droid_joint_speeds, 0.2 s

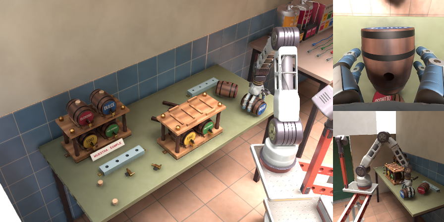R joints 92 31 118 0 31 -129, 284 -483 55, 0 0 -100, 79 61 0, 119, tips 18 -68 146, 18 68 147, -18 68 146, -18 -68 147. Torso joints 366. Base. Camera 925 1134 1329, -5 -78 -63, -100 6 0

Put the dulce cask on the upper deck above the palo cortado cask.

[0.00, 0.00, 0.00, 0.00, 0.00, 0.00, 0.09, 0.000, 0.020, 0.000, 0.000, -0.017, 0.001, 0.000, -0.022, 0.000, 0.000, 0.013, 0.003, 0.000, 0.000, 0.000, 0.00]
